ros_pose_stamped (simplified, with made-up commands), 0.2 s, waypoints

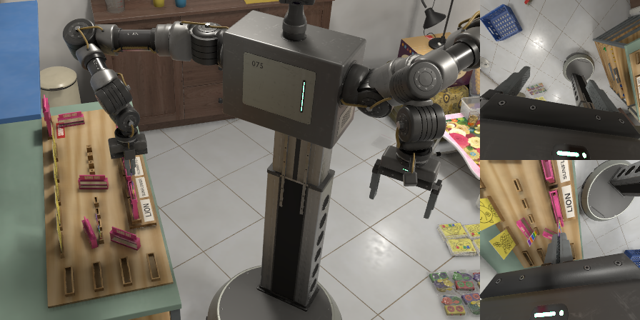R 308 -405 234, 0 0 -100, -71 70 0, 3. L 409 433 572, 0 0 -100, 0 -100 0, 110. Base. Camera 1414 578 1439, -69 -37 -62, -49 87 2
right_pose: {position: {x: 0.3076, y: -0.4051, z: 0.2342}, orientation: {x: -0.385, y: 0.923, z: -0.001, w: 0.002}}
right_gripper: {position: 0.0030}
left_pose: {position: {x: 0.4088, y: 0.4332, z: 0.5720}, orientation: {x: 1.000, y: 0.000, z: 0.000, w: 0.000}}
left_gripper: {position: 0.1100}
base: {forward: 0.0000, left: 0.0000, turn_left: 0.000}

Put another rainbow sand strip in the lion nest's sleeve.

right_pose: {position: {x: 0.3073, y: -0.4060, z: 0.2111}, orientation: {x: -0.385, y: 0.923, z: -0.001, w: 0.002}}
right_gripper: {position: 0.0000}
left_pose: {position: {x: 0.4088, y: 0.4327, z: 0.5721}, orientation: {x: 1.000, y: 0.000, z: 0.000, w: 0.000}}
base: {forward: 0.0002, left: -0.0001, turn_left: 0.000}
